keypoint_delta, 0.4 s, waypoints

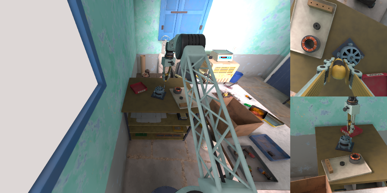R 236 612 1018, 0 100 0, -95 0 -30, 29. Base. Camera 837, 0 66 75, 100 0 0

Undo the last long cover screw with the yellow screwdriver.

R500500500472500478528501522 B500500500
